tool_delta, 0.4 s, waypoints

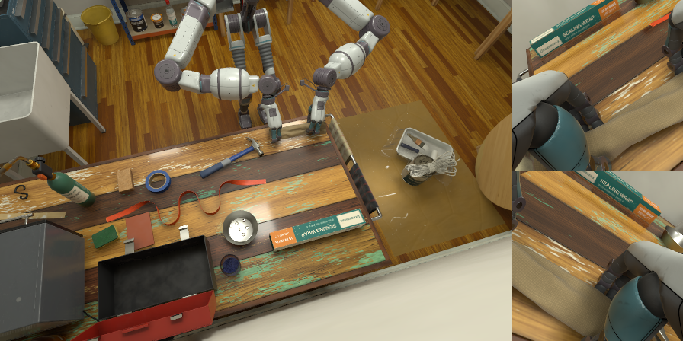R 94 1172 798, 0 100 -2, 18 -1 -98, 61, tips 21 17 153, 30 98 154, 6 99 155. L 278 1164 830, -14 99 -3, -7 2 100, 34, tips 20 -30 153, 30 -84 154, 6 -85 154. Base. Camera 1192, 0 90 44, 100 0 0

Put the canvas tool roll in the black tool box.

R499499500500500500488t501507500i500493500m500494500 L500500500500500500486t502493499i500506499m500501500
